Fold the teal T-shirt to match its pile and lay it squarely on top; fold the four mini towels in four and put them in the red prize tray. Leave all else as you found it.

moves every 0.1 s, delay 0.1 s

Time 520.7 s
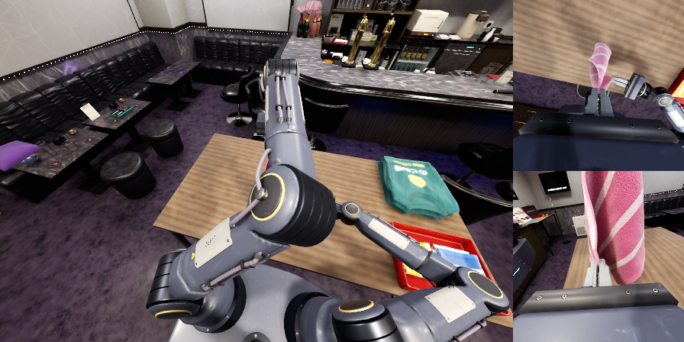C549 R529654337408524530532504595003e633628260 L513598352501600494600498492003e510551278

R513488488493504488500 L491505505495487499500e493498515
R513486488493504489500 L490505505496487499500e495500514
R514485488493503489500 L491506505496487500500e495500514
R514483488493503489500 L492507505495486500500e491498514
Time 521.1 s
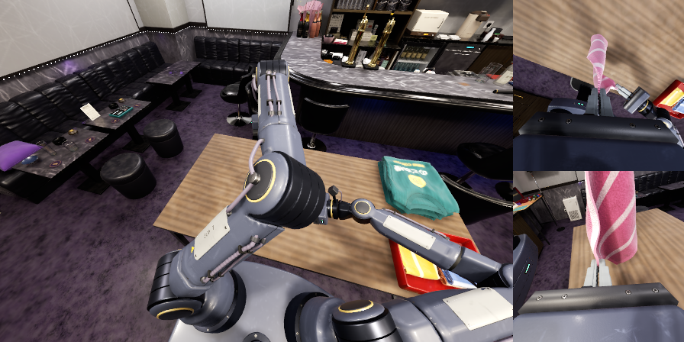C549 R535649332415542531538508592003e635604257 L510600355504599488599498511003e508551284

R513482488493503489500 L491508505495486499500
R512483488493504489500 L491510504495487499500
R511483489493504488500 L492512503496487499500e496502512
R511484490493504488500 L494514503496487500500e493499511
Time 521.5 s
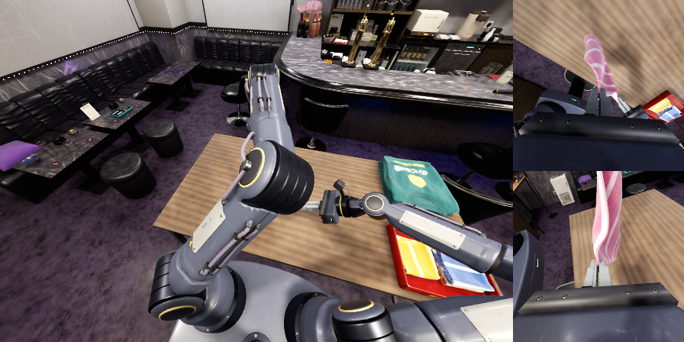C549 R541642327424558530544510589003e630582251 L507604357507598482596498529003e505550289

R510484490493504489500e479460487 L493516503495486500500
R510486491493504489500e479465488 L494518502495487499500
R509488492493504489500 L496520500495487499500
R508489493493504488500 L497522499496487499500
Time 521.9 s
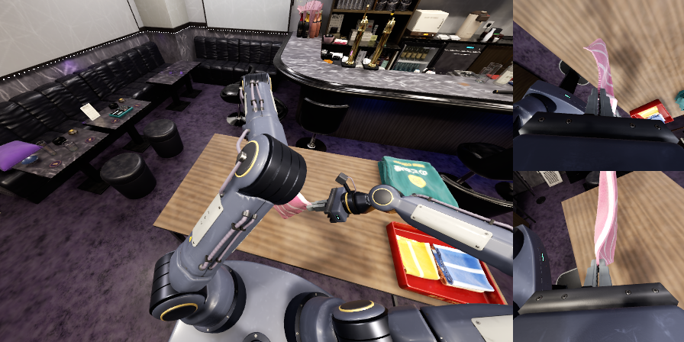C549 R546637323437572528551511585003e621565246 L505611358511597477589501546003e504551294

R507491493493504488500 L497523500496486500500
R507494493493503489500 L497525499495486500500
R506497494493503489500 L499525499495487499500
R505498495493504489500 L499526498495487499500e506512510
